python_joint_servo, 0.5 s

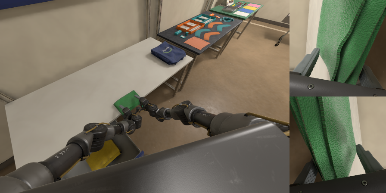R joints 41 9 -117 37 40 -10 -4, 646 -81 824, 84 45 -31, 27 15 95, 74. L joints 41 -9 -116 40 19 -81 25, 573 60 823, 80 44 -41, -36 -19 -91, 74. Torso joints 917. Base. Head -14 54. Camera 121 -17 1602, 56 -14 -81, -25 -97 0
right.servo_j([0.720, 0.153, -2.040, 0.640, 0.705, -0.170, -0.076])
right.gripper.move(0.074)
left.servo_j([0.712, -0.162, -2.033, 0.694, 0.332, -1.406, 0.433])
left.gripper.move(0.074)
torso.move(0.917)
base.move(0.000, 0.000, 0.000)
head.move(-0.248, 0.950)

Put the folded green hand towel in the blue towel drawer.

right.servo_j([0.727, 0.216, -2.059, 0.770, 0.740, -0.216, -0.125])
right.gripper.move(0.064)
left.servo_j([0.712, -0.160, -2.061, 0.756, 0.356, -1.469, 0.429])
left.gripper.move(0.064)
head.move(-0.249, 0.950)
